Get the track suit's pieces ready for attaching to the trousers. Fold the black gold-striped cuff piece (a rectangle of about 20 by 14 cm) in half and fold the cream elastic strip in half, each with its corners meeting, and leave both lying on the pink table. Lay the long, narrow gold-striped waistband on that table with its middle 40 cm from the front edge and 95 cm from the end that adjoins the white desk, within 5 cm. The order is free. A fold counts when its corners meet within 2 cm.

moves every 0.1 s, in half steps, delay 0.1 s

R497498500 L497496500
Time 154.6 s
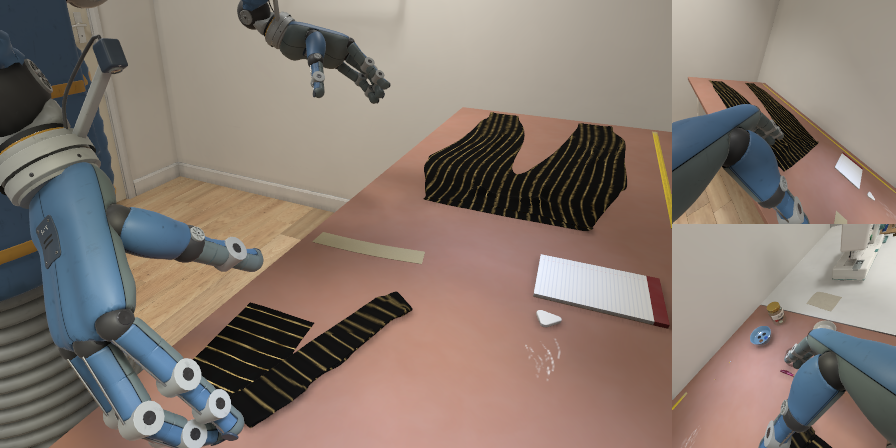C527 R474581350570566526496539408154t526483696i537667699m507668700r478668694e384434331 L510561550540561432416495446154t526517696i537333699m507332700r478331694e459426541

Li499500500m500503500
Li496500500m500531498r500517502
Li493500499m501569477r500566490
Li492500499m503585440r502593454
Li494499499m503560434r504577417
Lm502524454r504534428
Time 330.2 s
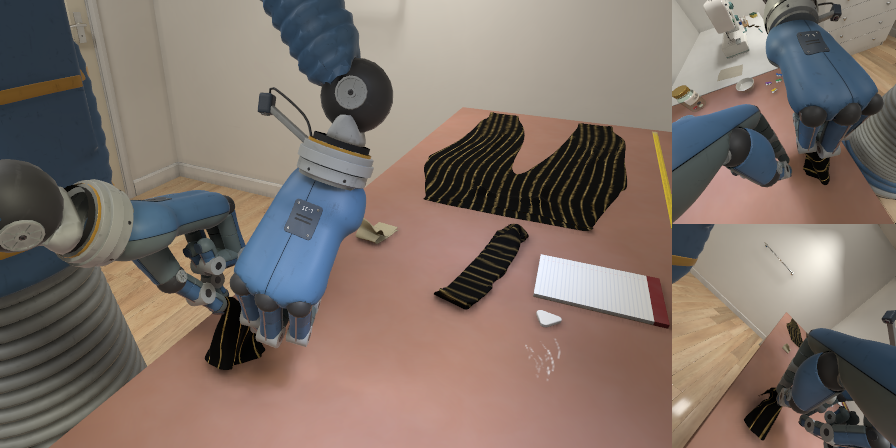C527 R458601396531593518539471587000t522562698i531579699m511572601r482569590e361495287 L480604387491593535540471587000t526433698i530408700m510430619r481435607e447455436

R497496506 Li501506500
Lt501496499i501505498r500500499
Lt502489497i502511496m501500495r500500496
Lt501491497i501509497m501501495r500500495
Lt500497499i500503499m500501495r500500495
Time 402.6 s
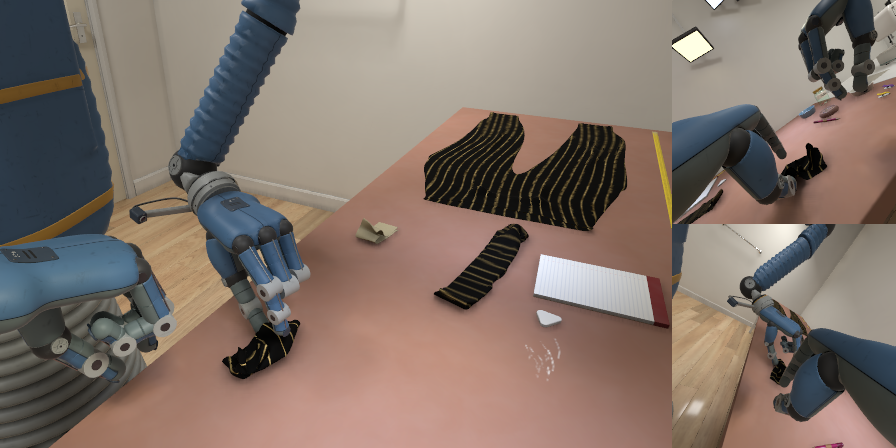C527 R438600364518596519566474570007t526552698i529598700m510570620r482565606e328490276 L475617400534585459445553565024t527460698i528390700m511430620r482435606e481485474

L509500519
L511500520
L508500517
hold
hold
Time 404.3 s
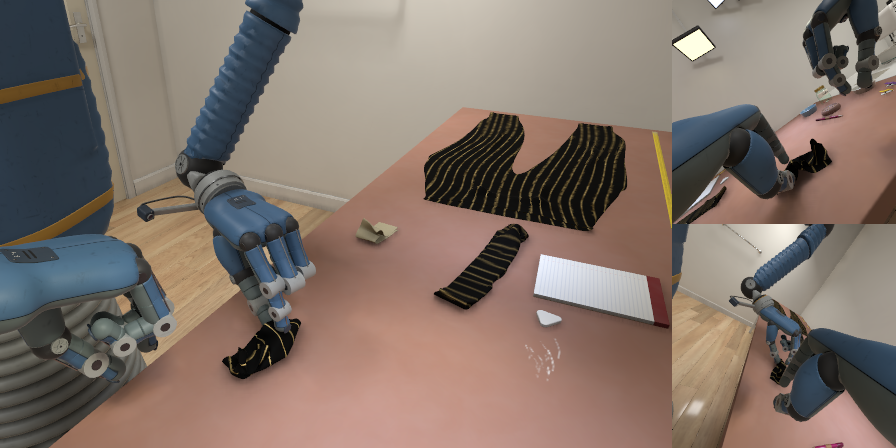C527 R438600364518596519566474570007t526552698i529598700m510570620r482565606e328490276 L477618403534585459445553565007t527450698i529404700m511430620r482435606e481485476

Lt500496500i501506500
Lt500496500i501506500
Lt499495500i500506500
Lt499495500i500506499
Lt500495500i501505499
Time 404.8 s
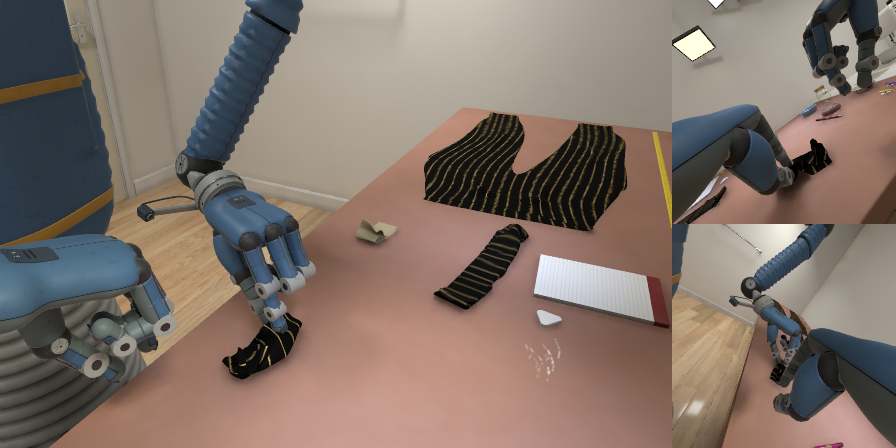C527 R438600364518596519566473570007t526552698i529598700m510570620r482565606e328490276 L477618403534585459445553565000t527443698i531414701m511430620r482435606e481485476

Lt500495500
Lt500494500
Lt500493499
Lt500494498i500506498m500500499
Lt501490496i501512496m500500495r500500496
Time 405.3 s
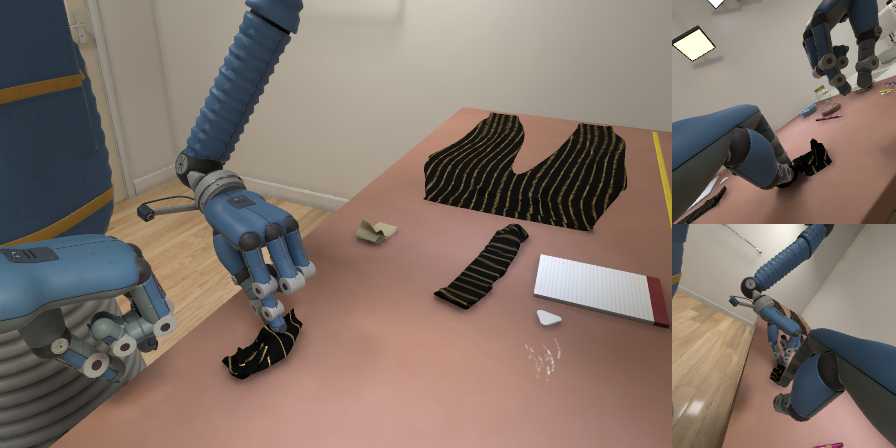C527 R438600364518596519566473570007t526552698i529598700m510570620r482565606e328490276 L477618403534585459445553565000t526440699i531416701m511430620r482435606e481485476

Lt501485495i502517494m500501495r500500495
Lt502484495m500501495r500500495
L500498500m500500495r500500495
Lm500500495r500500495
L500500500m500500495r500499496
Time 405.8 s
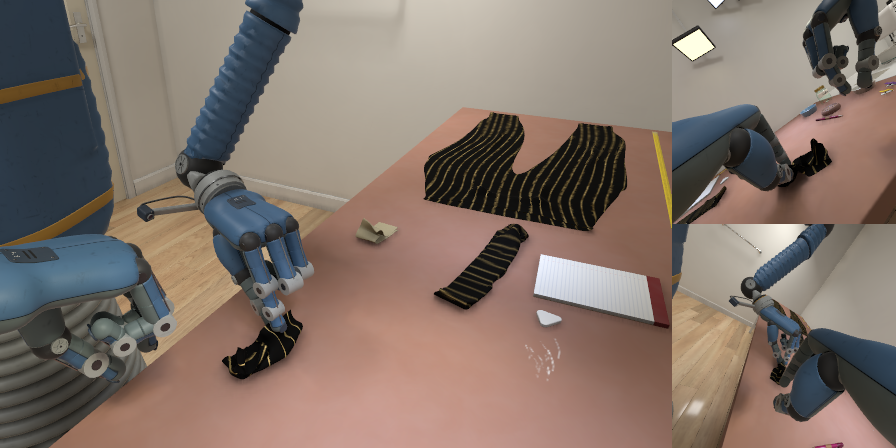C527 R438600364518596519566473570007t526552698i529598700m510570620r482565606e328490276 L477618403534585459445553565000t526439698i530416700m511431613r482435600e481485476

Lm500500495r500499496
L501500504m500500495r500499496
L503500509m500500495r500499496
L505500512m500499496r500499497
L507500513r500498497
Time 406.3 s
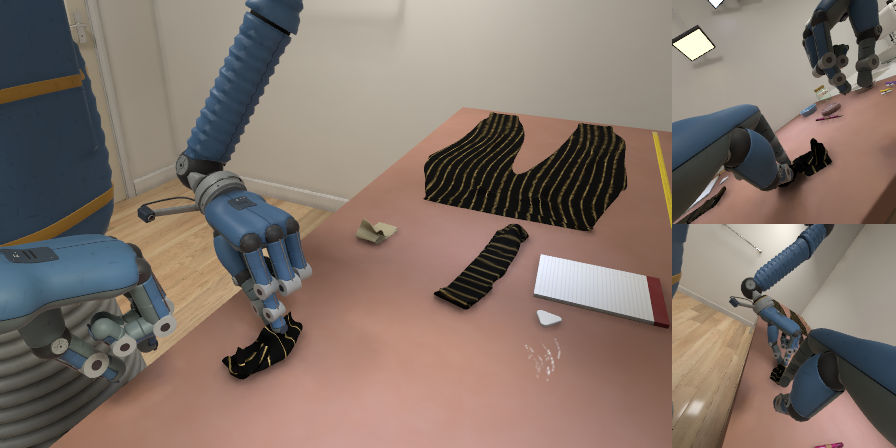C527 R438600364518596519566473570007t526552698i529598700m510570620r482565606e328490276 L477618403534585459445553565000t526439698i530416700m511430605r482434594e481485476

L507500513m500498498
L507500513r500498499
L506500516
L506498516
L505498514
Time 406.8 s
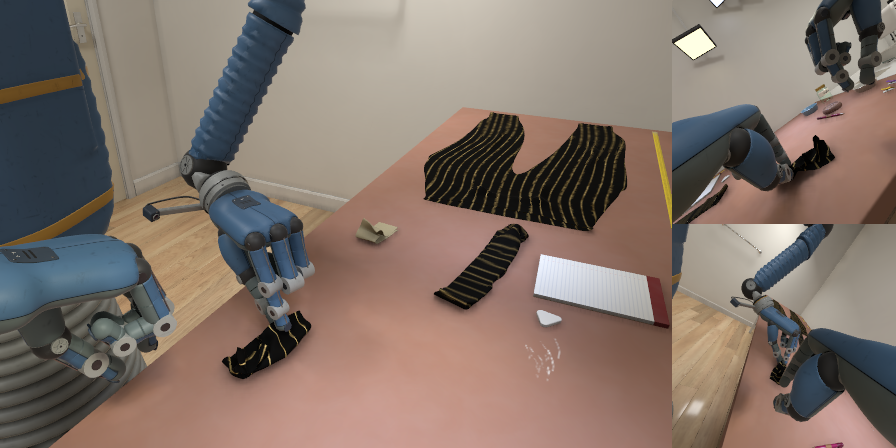C527 R438600364518596519566473570007t526552698i529598700m510570620r482565606e328490276 L479619405534585459445553565000t526439698i530416700m511428601r482431590e482485478

hold
hold
L500498503
hold
hold
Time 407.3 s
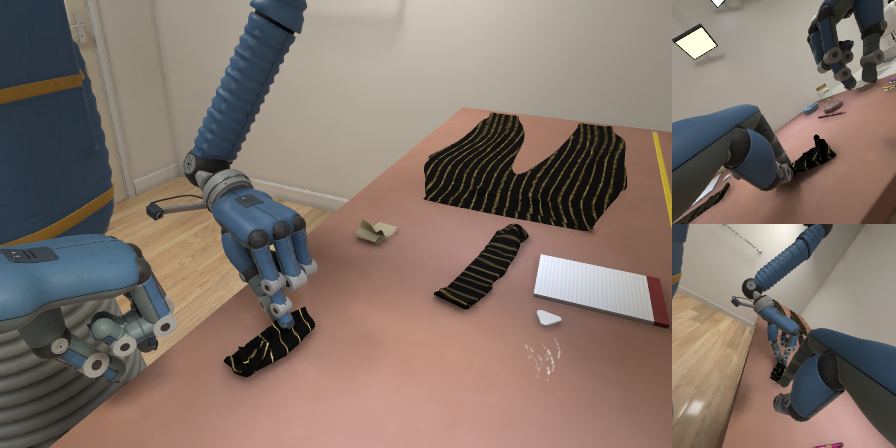C527 R438600364518596519566473570007t526552698i529598700m510570620r482565606e328490276 L480619407534585459445553565000t526439698i530416701m511428601r482431590e482485479

hold
hold
hold
hold
hold
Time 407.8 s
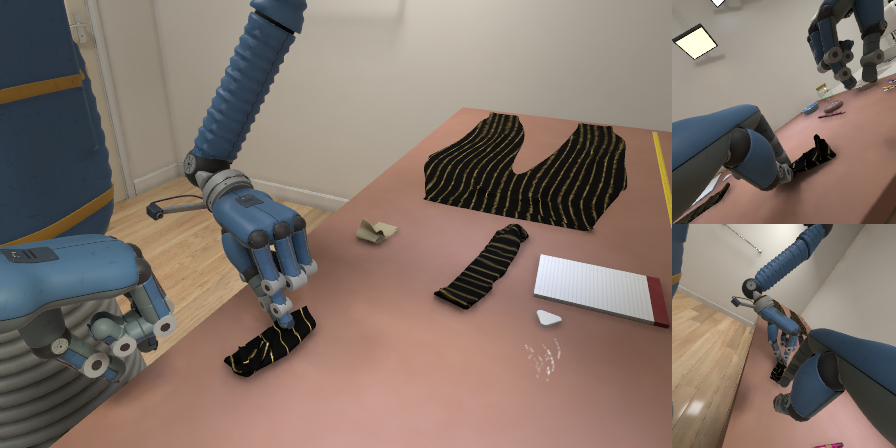C527 R438600364518596519566474570007t526552698i529598700m510570620r482565606e328490276 L480619407534585459445553565000t526439698i530416700m511428601r482431590e482485479

hold
hold
hold
hold
hold
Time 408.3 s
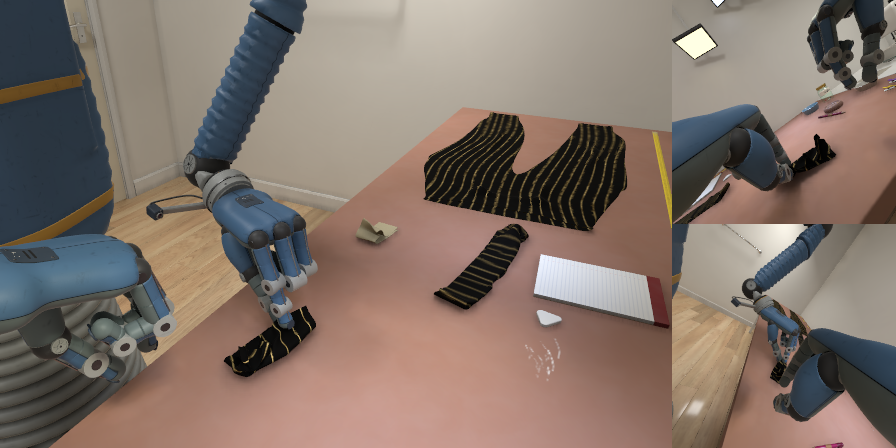C527 R438600364518596519566473570007t526552698i529598700m510570620r482565606e328490276 L480619406534585459445553565000t526439698i530416700m511428601r482431590e482485479

hold
hold
hold
hold
hold
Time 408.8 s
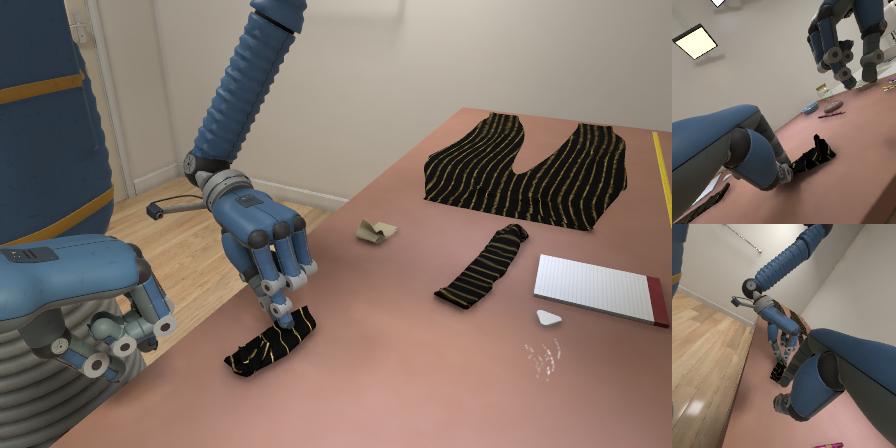C527 R438600364518596519566473570007t526552698i529598700m510570620r482565606e328490276 L480619406534585459445553565000t526439698i530416700m511428601r482431590e482485479

hold
hold
hold
hold
hold
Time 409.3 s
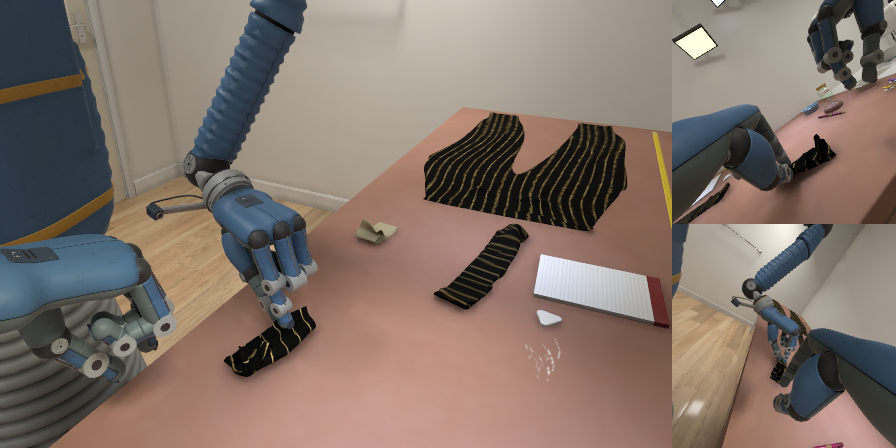C527 R438600364518596519566473570007t526552698i529598700m510570620r482565606e328490276 L480619406534585459445553565000t526439698i530416700m511428601r482431590e482485479

hold
hold
hold
hold
hold
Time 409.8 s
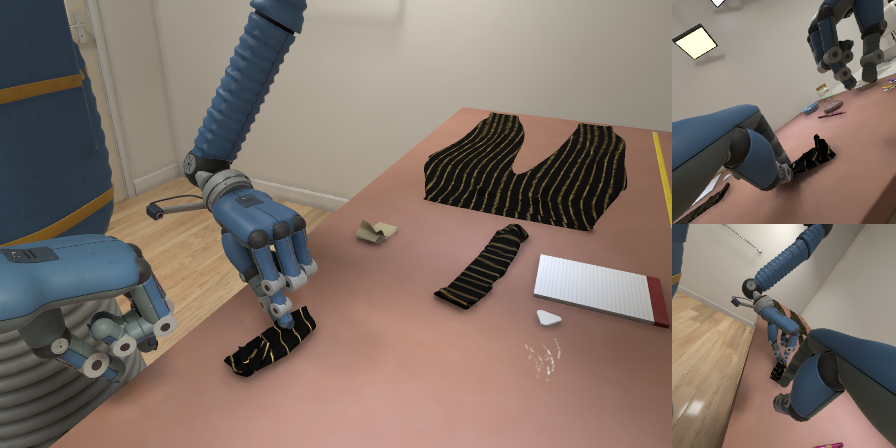C527 R438600364518596519566473570007t526552698i529598700m510570620r482565606e328490276 L480619406534585459445553565000t526439698i530416700m511428601r482431590e482485479

hold
hold
hold
R508500509500504503500t500498500i500502500
R518502516503510506500
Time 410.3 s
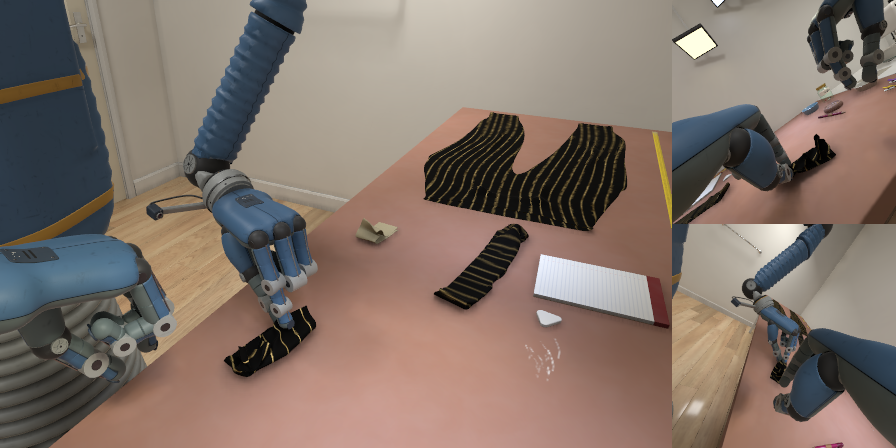C527 R438600364518596519566473570007t526552698i529598700m510570620r482565606e328490276 L480619406534585459445553565000t526439698i530416700m511428601r482431590e482485479

R534506528508520509500
R547510539512528513500
R555514545515536516500
R560516548515540516500
R563516548513542517500
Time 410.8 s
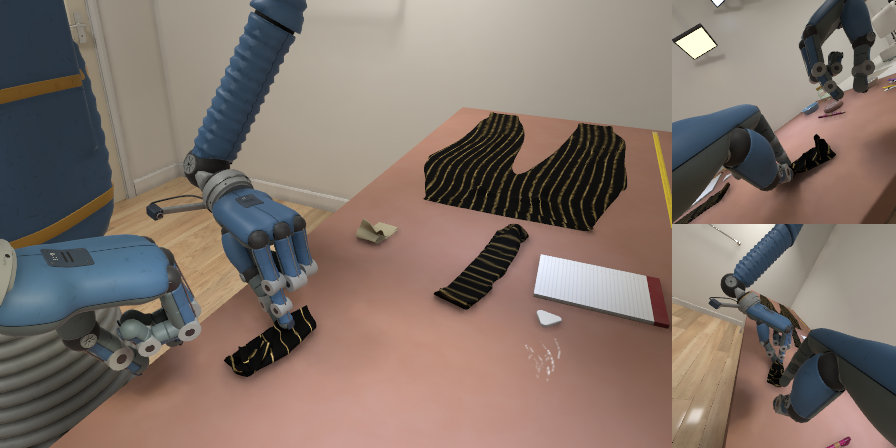C527 R445603370514596524577474558009t526550698i529599700m510570620r482565606e341483280 L480619407534585459445553565000t526439698i530416700m511428601r482431590e482485479

R565516546513542517500
R566516545513542517500
R566518545513542517500
R563518545513542517500
R559516543512540516500
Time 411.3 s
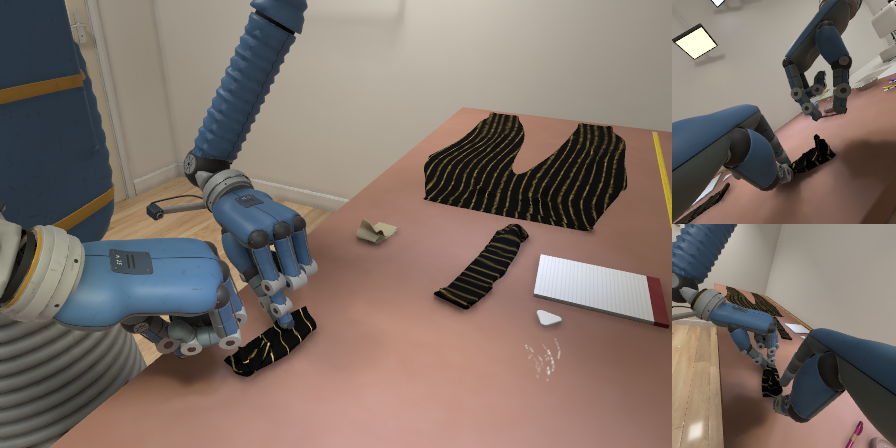C527 R457606379510594531593480532009t526550698i529599700m510570620r482565606e366471293 L480619407534585459445553565000t526439698i530416700m511428601r482431590e482485479

R548512537511534512500
R536508530508526509500
R521504519
hold
hold
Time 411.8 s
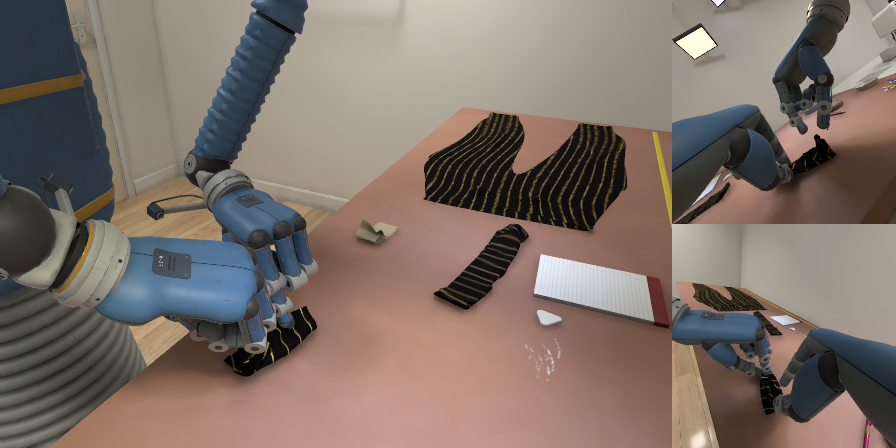C527 R465609385508593536598486513009t526550698i529599700m510570620r482565606e381467305 L480619407534585459445553565000t526439698i530416700m511428601r482431590e482485479

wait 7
R499498501
hold
R500500500
R501510499
R503522497
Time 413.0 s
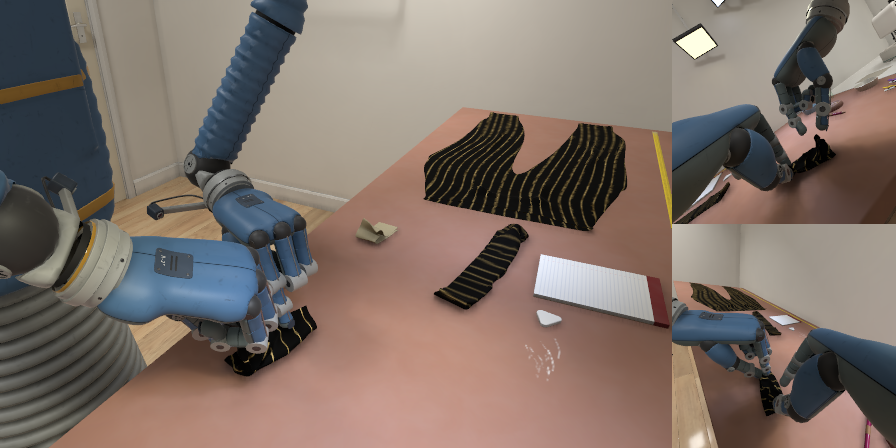C527 R466609385509593536598486512009t526550698i529599700m510570620r482565606e382467306 L480619407534585459445553565000t526439698i530416700m511428601r482431590e482485479

R504536496
R504542496
R505542493
R503538494
R502526496
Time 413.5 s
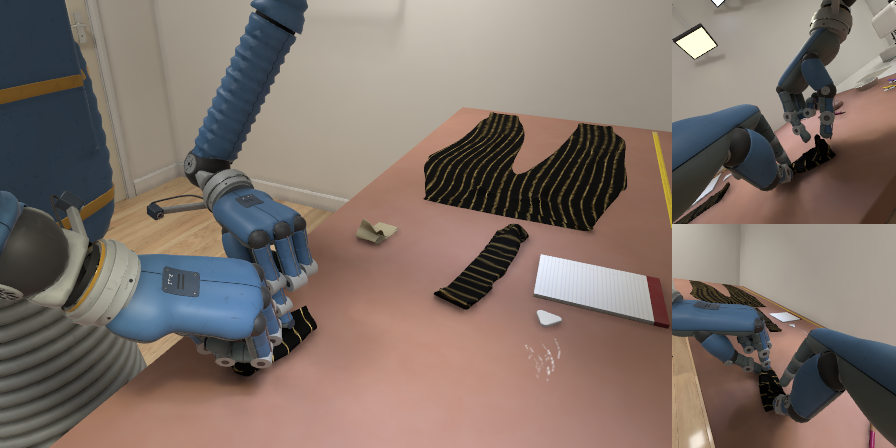C527 R467614384508593536598486513009t526550698i529599700m510570620r482565606e383473305 L480619407534585459445553565000t526439698i530416700m511428601r482431590e482485479

hold
hold
hold
hold
hold
Rt500506500i500494500
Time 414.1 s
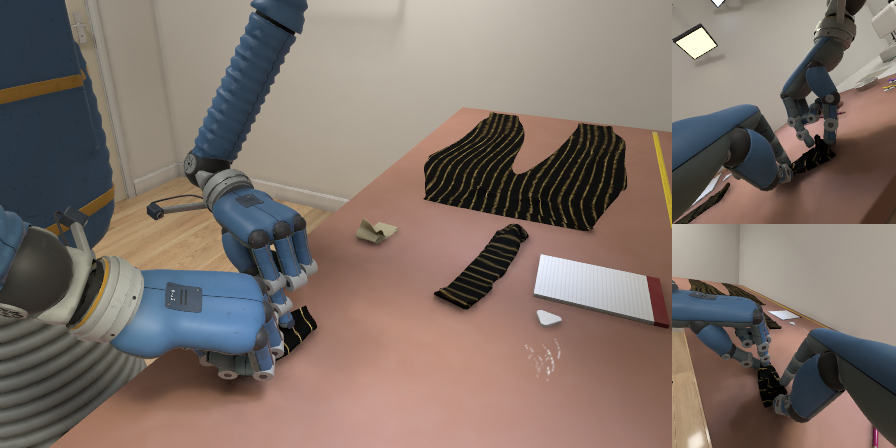C527 R467619383509593536598486512009t526550698i529599700m510570620r482565606e383477305 L480619407534585459445553565000t526439698i530416700m511428601r482431590e482485479

hold
Rt500506500i500494500
Rt500505500i501494500
Rt500505500i501494500
Rt500505500i501494500
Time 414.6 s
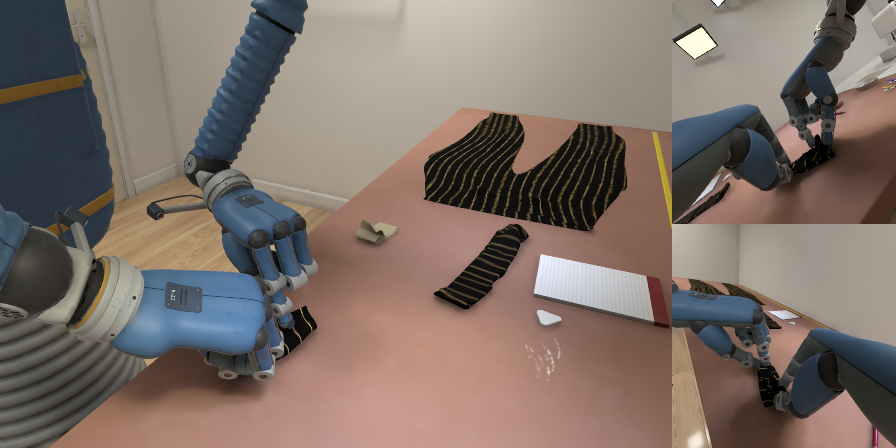C527 R467619383509593536598486512000t526556698i529593701m510570620r482565606e383477305 L480619407534585459445553565000t526439698i530416700m511428601r482431590e482485479

Rt500505500i501494500
Rt500506499i501494499
Rt500506500i501493499
Rt500503499i500495499
Rt501509497i502488497m501500497r500500498
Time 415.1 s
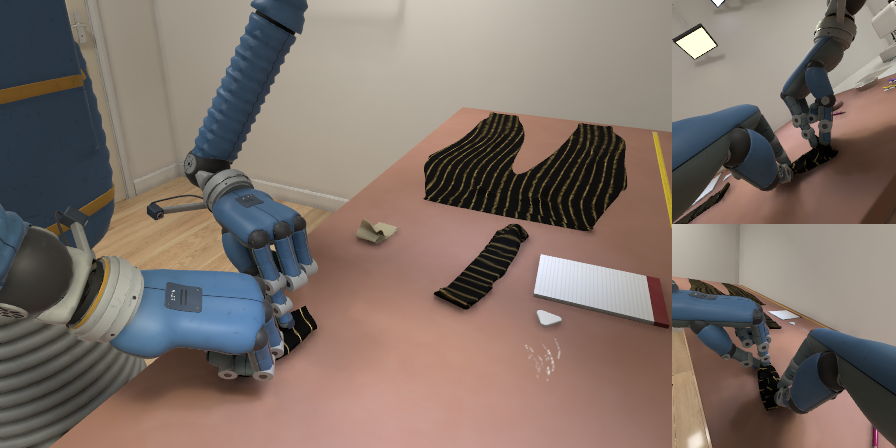C527 R467619383509593536598486512000t527561699i530587701m510570620r482565606e383477305 L480619407534585459445553565000t526439698i530416700m511428601r482431590e482485479

Rt501516494i503481494m501499495r500500495
Rt502521494i504479493m500499495
Rm500500495r500500495
Rt501521493m500500495r500500495
Ri502480493m500500495
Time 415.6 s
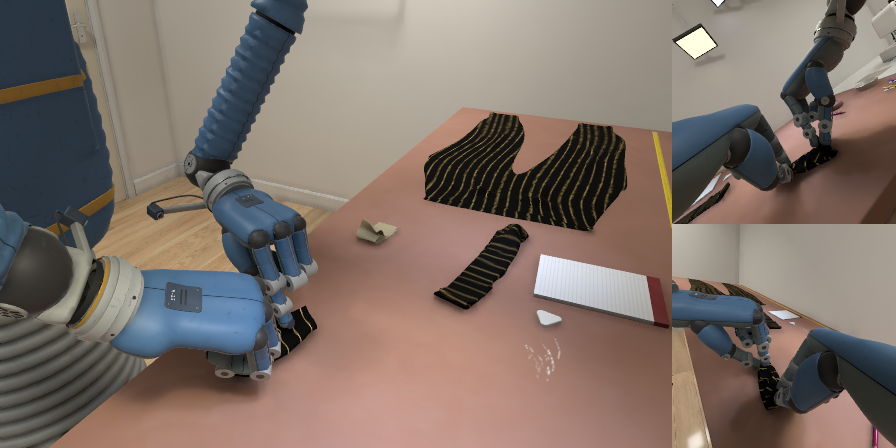C527 R467619383509593536598486512000t527560699i532585701m511570614r482565601e383477305 L480619407534585459445553565000t526439698i530416700m511428601r482431590e482485479

Rm500500495r500501496
Rm500500495r500501496
Rm500500495r500501496
Rm500500495r500501496
Rm500501496r500502497
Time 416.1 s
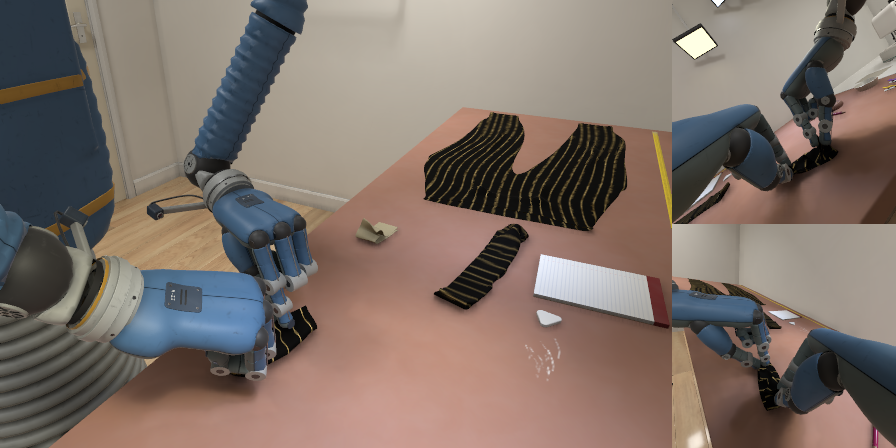C527 R467619383509593536598486512000t526560699i530584701m511570606r482566594e383477305 L480619407534585459445553565000t526439698i530416700m511428601r482431590e482485479

Rm500502497
R497494500500502500500r499502499 L499494501
R499488499503506500500 L503486503500498506500
R497478497508514500500 L508476506499496514500
R496466493516524499500 L517460509499492525500
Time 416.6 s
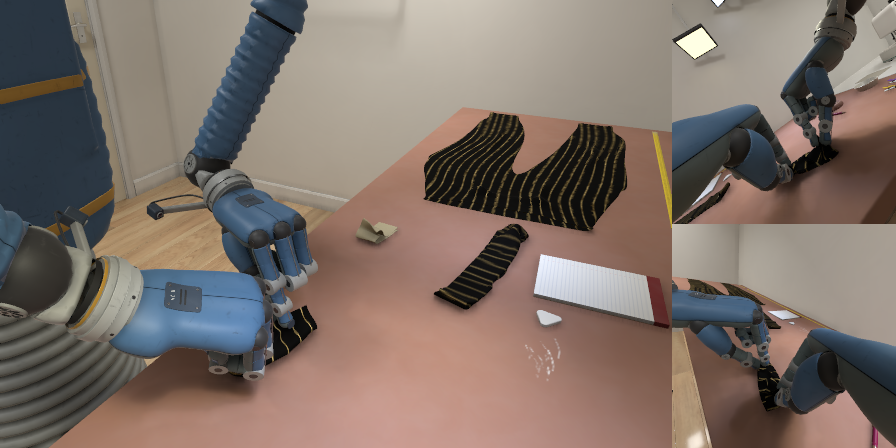C527 R467619383509593536598486512000t526560699i530584701m511572601r481569590e383477305 L480619407534585459445553565000t526439698i530416700m511428601r482431590e482484479

R496456490521532499500 L522450512497490535500
R496450487526538498500 L525442515496490542500e505406591
R495450486527542497500e466506472 L522442515494490546500e503408601
R498452486527544497500e470510473 L522444515491488546500e500422603
R498458486524542497500e474514478 L519450515491488544500e499438596
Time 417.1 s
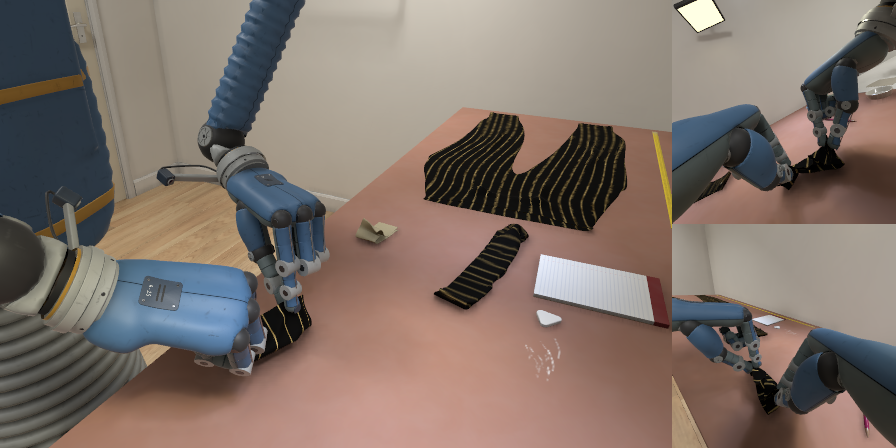C527 R467611382518588545598485490000t526560699i530584701m511572601r481569590e378476300 L483611409518590459431541560000t526439698i530416700m511428601r482431590e483470491

R499466487519534496500 L514460512492490535500
R499476490514524498500 L510472510493494525500
hold
L503490503498498507500
hold
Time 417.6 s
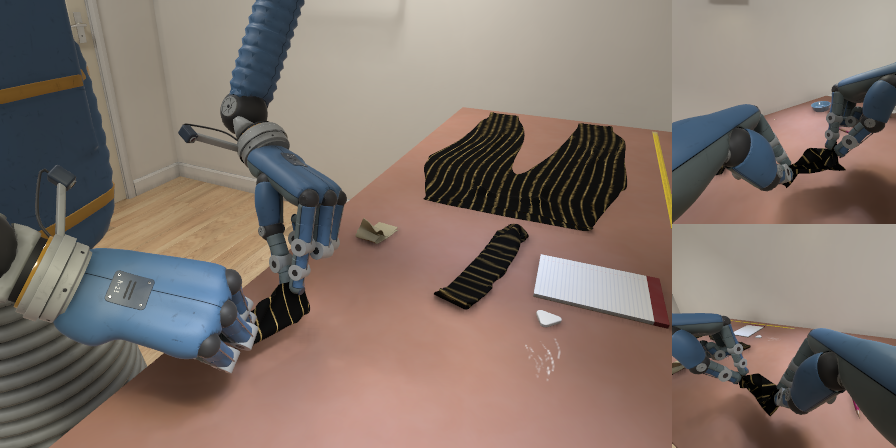C527 R468605380530581550593486467000t526560699i530584701m511572601r481569590e374478297 L485605410500590456421527555000t525439698i530416700m511428601r482431590e483461506

R497496500
hold
hold
hold
hold
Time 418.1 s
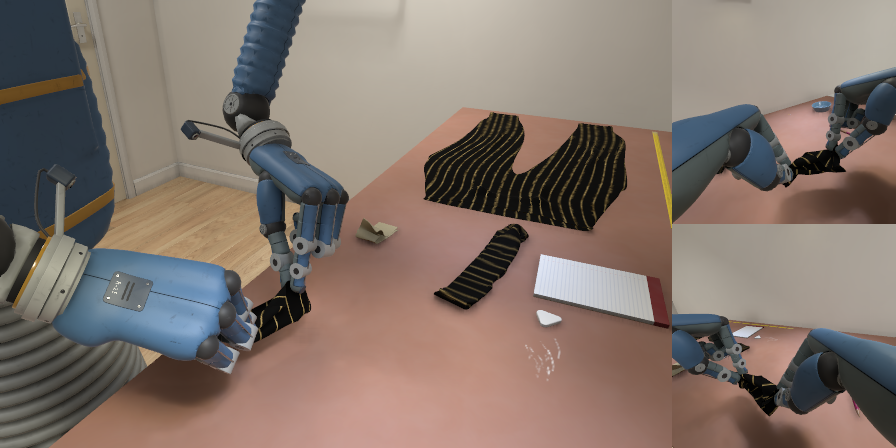C527 R468605380530581550593486467000t526560699i530584701m511572601r481569590e373478296 L485604410499589455420526554000t525439698i530416700m511428601r482431590e483460507

hold
hold
hold
hold
hold
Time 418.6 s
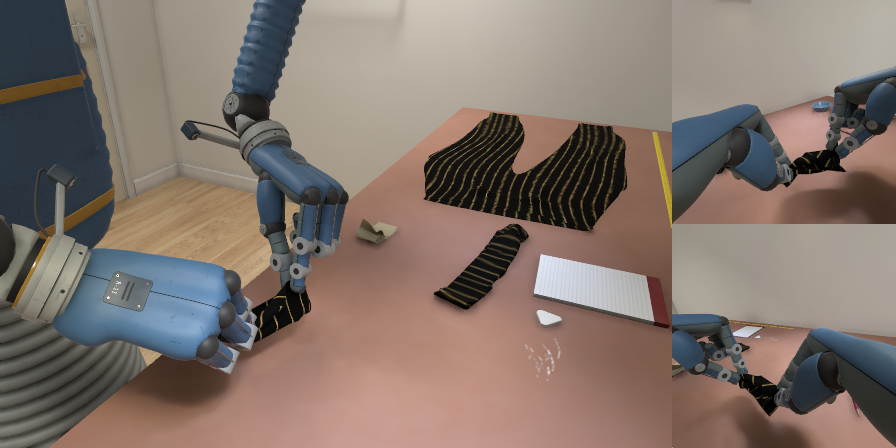C527 R468605380530581550593486467000t526560699i530584701m511572601r481569590e373478296 L485604410499589455420526554000t525439698i530416700m511428601r482431590e483460507

hold
hold
R499496501500502500500
hold
hold
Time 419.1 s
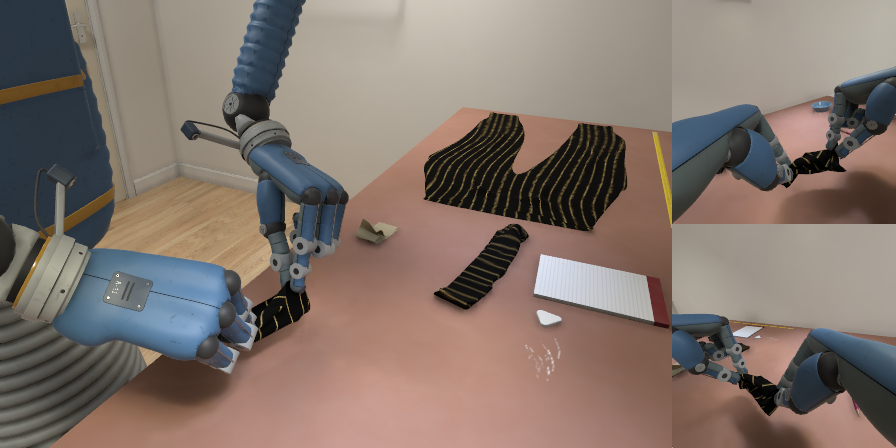C527 R468605380530581550593486467000t526560699i530584701m511572601r481569590e373478296 L485604410499589455420526554000t525439698i530416700m511428601r482431590e483461507

R497498500
R497498500
hold
hold
hold
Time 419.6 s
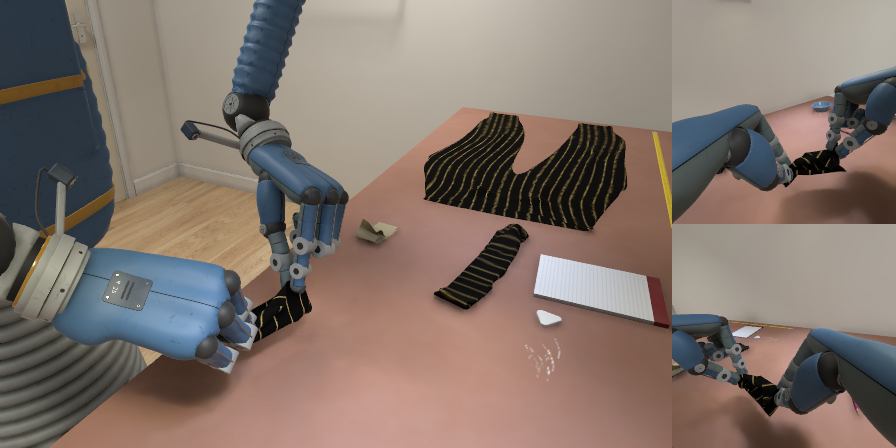C527 R468605380530581550593486466000t526560699i530584701m511572601r481569590e373478297 L485604410499589455420526554000t525439698i531416700m511428601r482431590e483460507

hold
hold
hold
hold
hold
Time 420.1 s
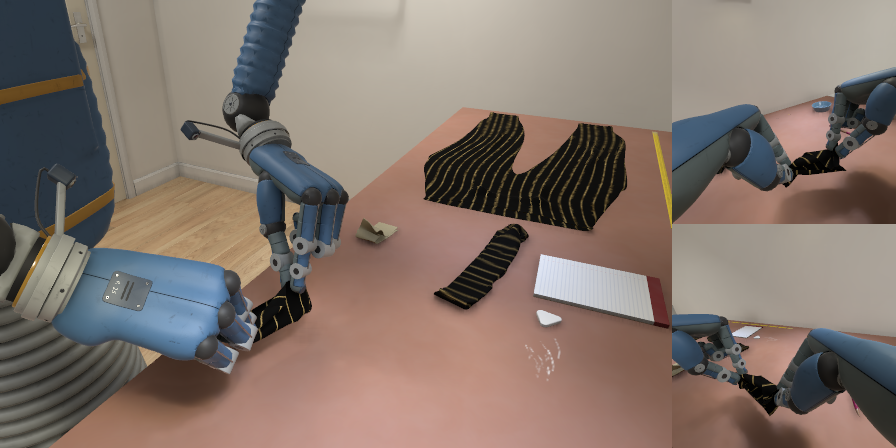C527 R468605380530581550593486466000t526560699i530584701m511572601r481569590e373478296 L485604410499589455420526554000t525439698i531416700m511428601r482431590e483460507

hold
hold
hold
hold
hold
hold
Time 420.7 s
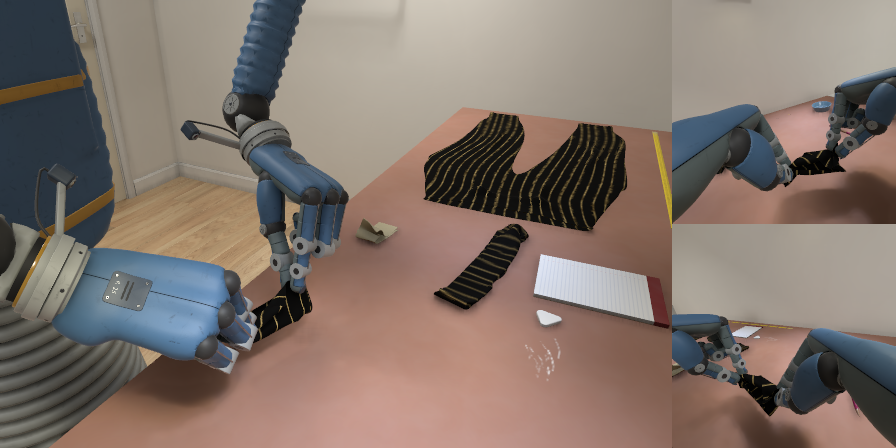C527 R468605380530581550593486466000t526560699i530584701m511572601r481569590e373478296 L485604410499589455420526554000t525439698i531416700m511428601r482431590e483460507

hold
hold
hold
hold
hold
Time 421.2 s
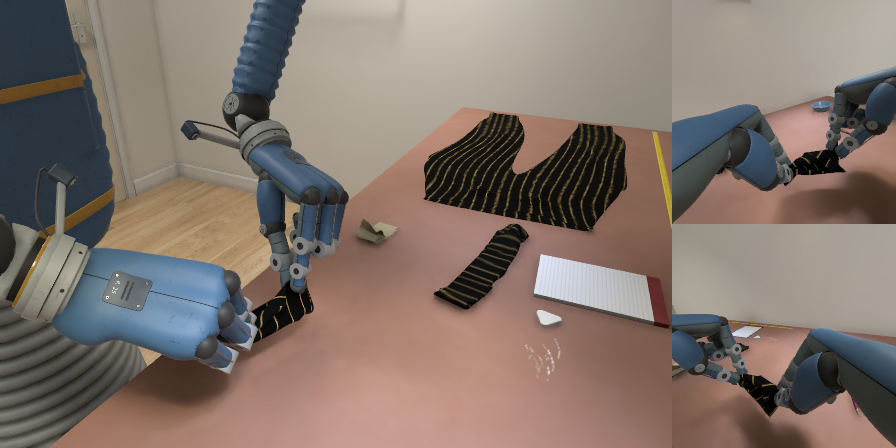C527 R468605380530581550593486466000t526560699i530584701m511572601r481569590e373478296 L485604410499589455420526554000t525439698i530416700m511428601r482431590e483460507

hold
R496498496503500497500
R493498490506500497500
R489498485510502496500
R488498484512502495500
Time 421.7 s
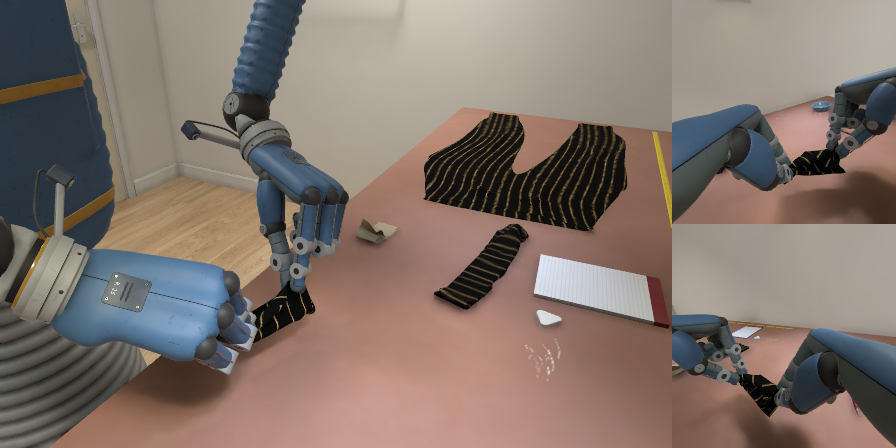C527 R468605380531581550593486466000t526560699i530584701m511572601r481569590e372479296 L485604410499589455420526554000t525439698i531416700m511428601r482431590e483460507

R489498483512502495500
R488498484512502495500
R489500483510502496500 L499498501
R491498484510502496500
R491498484510502496500
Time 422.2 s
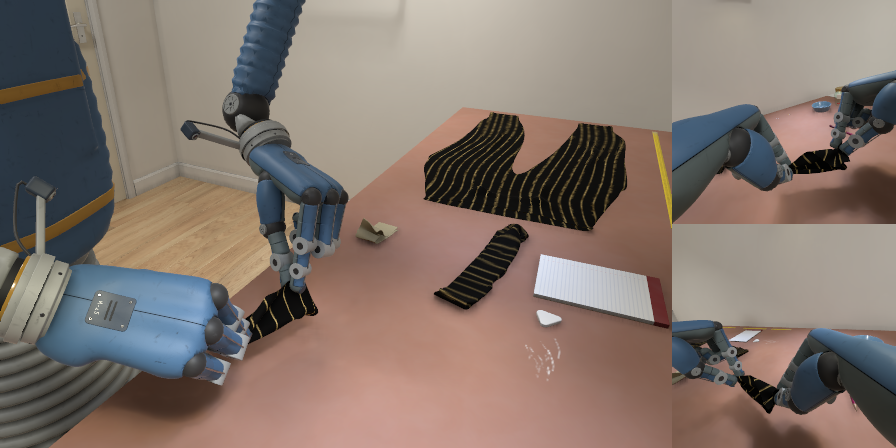C527 R466605377533576556592486464000t526560699i530584701m511572601r481569590e365485290 L485604410499589455420526554000t525439698i531416700m511428601r482431590e483461507

R489500485512502495500
R488500484512502495500
R488500484510502496500
R488498484
R489498485
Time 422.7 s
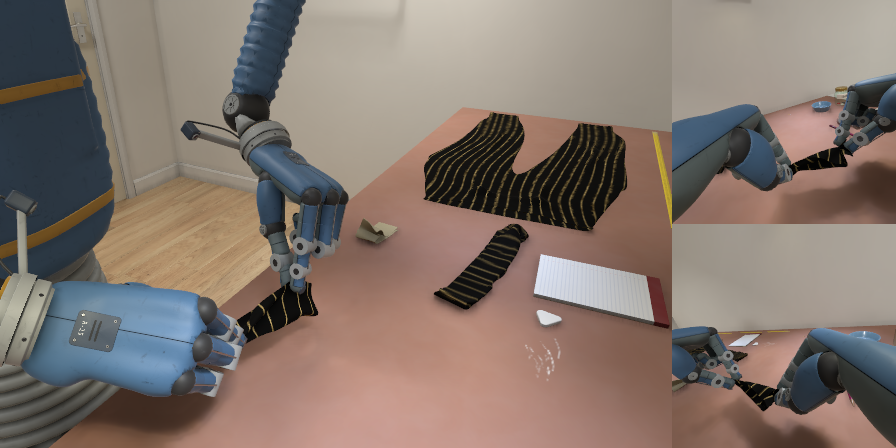C527 R465605374536571560591486462000t526560699i530584701m511572601r481569590e357491285 L485604410499589455420526554000t525439698i531416700m511428601r482431590e483461507

R489496485501500499500
R492496486
R491496484
R500496503
hold
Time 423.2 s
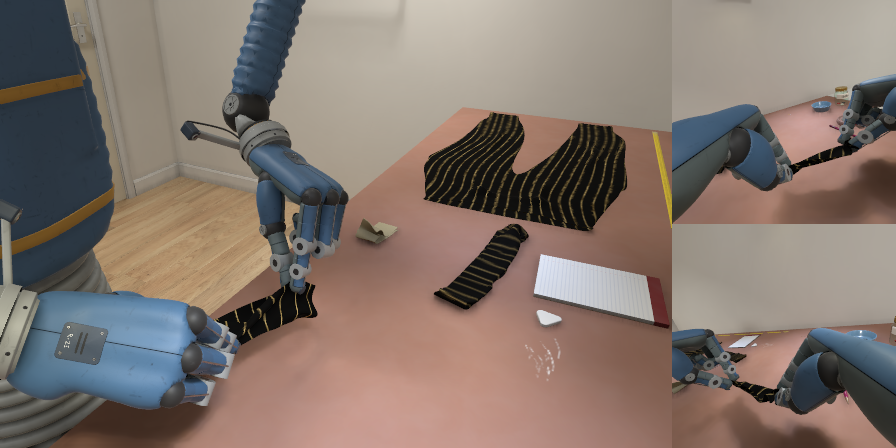C527 R463605371536570561591486462000t526560699i530584701m511572601r481569590e353493283 L485604410499589455420526554000t525439698i531416700m511428601r482431590e483461507

hold
hold
hold
hold
hold
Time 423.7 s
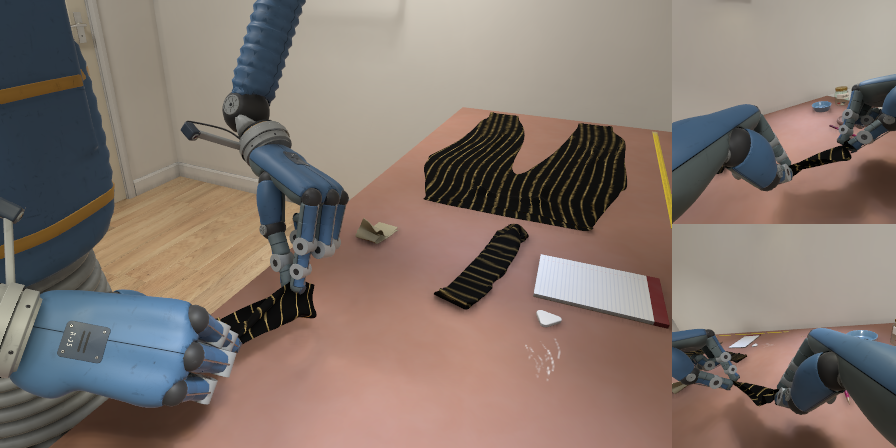C527 R464605372536570561591486462000t526560699i530584701m511572601r481569590e354493284 L485604410499589455420526554000t525439698i531416700m511428601r482431590e483461507

hold
hold
hold
R499498501
hold
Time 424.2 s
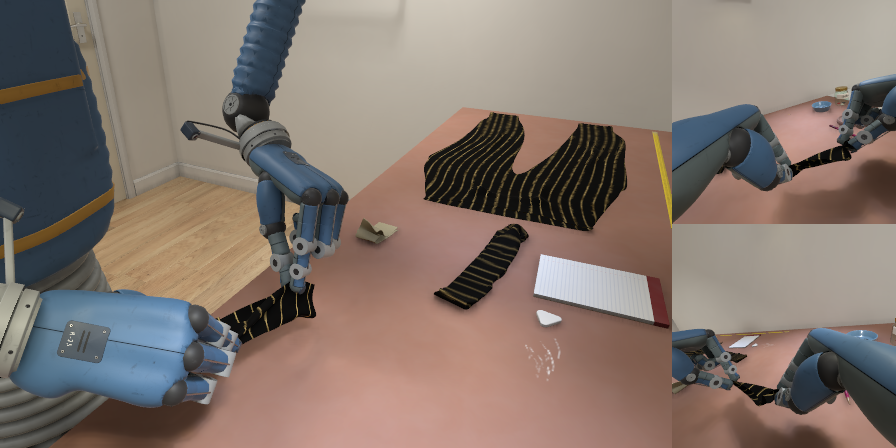C527 R463605372537570561591486462000t526560699i530584701m511572601r481569590e354493284 L485604410499589455420526554000t525439698i531416700m511428601r482431590e483461507

hold
hold
hold
hold
hold
hold
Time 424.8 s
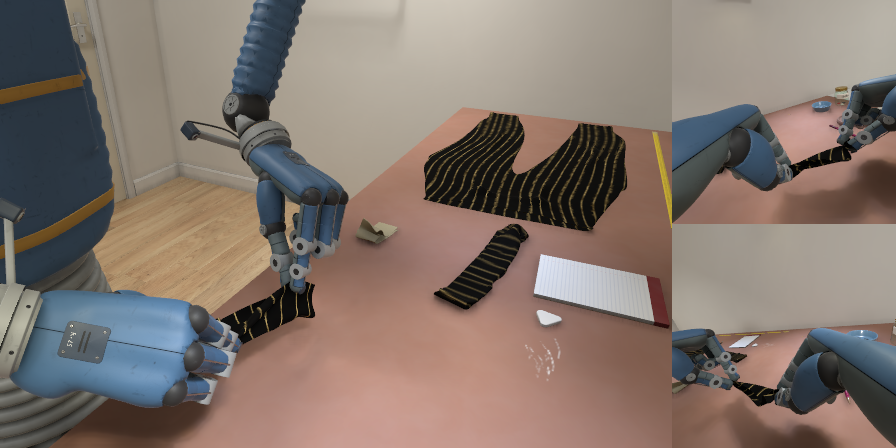C527 R464605372536570561591486462000t526560699i530584701m511572601r481569590e354493284 L485604410499589455420526554000t525439698i531416700m511428601r482431590e483461507

hold
hold
hold
hold
hold
